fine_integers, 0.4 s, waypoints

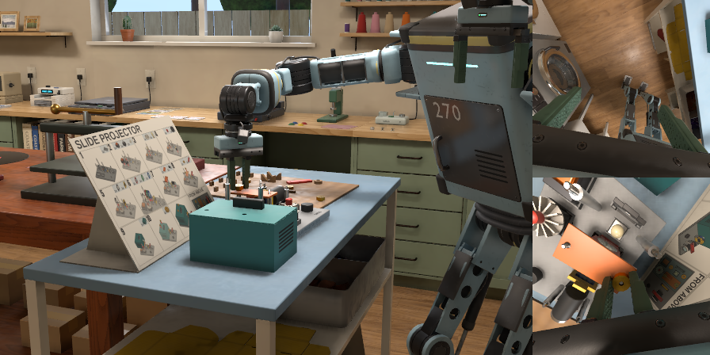R 552 -277 908, 0 0 -100, 100 -4 0, 24. L 333 313 1198, 0 0 -100, 15 -99 0, 110. Base. Camera 1175 1206 1282, -42 -88 -22, -90 43 0
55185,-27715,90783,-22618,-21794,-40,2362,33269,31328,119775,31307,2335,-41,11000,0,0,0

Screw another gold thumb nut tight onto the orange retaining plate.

55182,-27716,91128,-22642,-21787,-32,3862,33261,31331,119794,31304,2337,-34,11000,-4,-2,0
